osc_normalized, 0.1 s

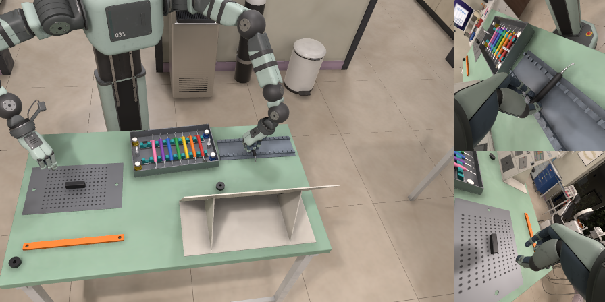R 414 -368 141, 0 0 -100, 94 33 0, 13, tips 12 21 104, 12 58 106, 5 37 62, -8 33 55. L 533 295 26, 8 22 -97, 33 91 23, 9, tips 13 -24 105, 13 -55 105, 5 -37 62, -8 -34 55. Base. Camera 1203 -308 1048, -52 38 -77, 48 87 11

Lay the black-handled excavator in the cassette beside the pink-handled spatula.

[0.000, 0.000, 0.000, 0.000, 0.000, 0.000, 0.68, 0.000, 0.000, 0.000, 0.000, 0.000, 0.000, 0.000, 0.000, 0.000, 0.000, 0.000, 0.000, 0.001, 0.002, -0.007, 0.000, 0.000, 0.000, 0.78, 0.000, 0.000, 0.000, 0.000, 0.000, 0.000, 0.000, 0.000, 0.000, 0.000, 0.000, 0.000, 0.000, 0.000, 0.000]
